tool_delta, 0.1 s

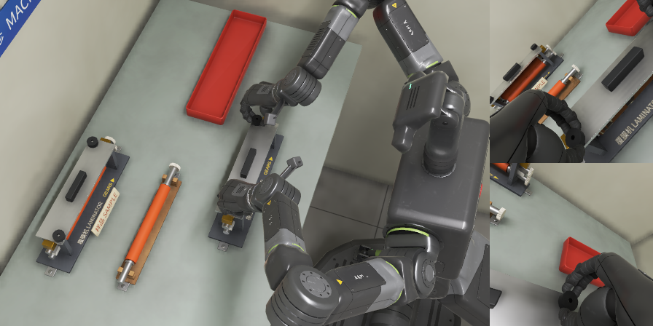R 45 1338 946, 0 100 0, -84 0 55, 19, tips 14 30 124, 24 63 125, 6 65 125, -10 43 56, -22 42 51. L 2 1337 690, 0 100 0, 83 0 -56, 19, tips 15 -30 124, 24 -63 125, 6 -65 125, -10 -43 56, -22 -41 51. Base. Camera 1456, 1 85 52, 100 -1 0

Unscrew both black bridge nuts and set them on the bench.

R500499500500501450485t502515495i498494498m500491497r500500500l500500499 L500499500500500449485t502485495i498507497m499509496r500500500l500500500 B500500500
